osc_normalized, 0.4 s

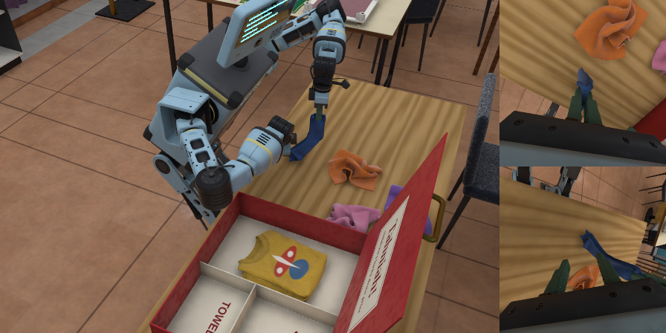R 346 -76 977, -10 59 -80, -32 75 59, 50. L 405 100 1010, 0 0 -100, 32 -95 0, 6. Base. Camera 786 -1303 2056, -32 67 -67, 90 43 0

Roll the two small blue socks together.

[0.038, 0.009, 0.033, 0.105, 0.183, -0.325, 0.10, 0.053, -0.041, 0.221, -0.001, -0.004, 0.134, 0.90, 0.000, 0.000, 0.000]
